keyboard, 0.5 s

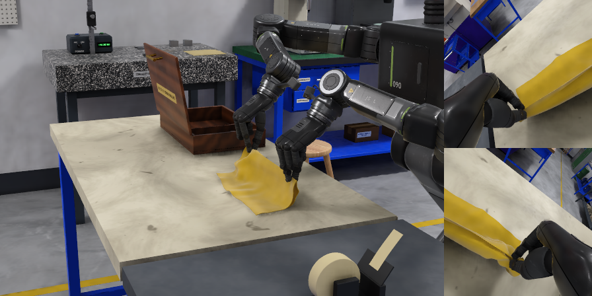R 76 461 1568, 4 100 -6, -94 1 -35, 0, tips 14 38 125, 16 52 126, 7 45 63, -10 43 56, -22 42 51. L 159 462 1342, 1 100 0, 93 -1 36, 0, tips 15 -40 126, 17 -53 126, 7 -45 63, -10 -43 56, -22 -42 51. Base. Camera 535, 0 28 96, 100 0 0

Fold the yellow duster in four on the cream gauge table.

R> d46 f41 w18 L> d46 f42 w17
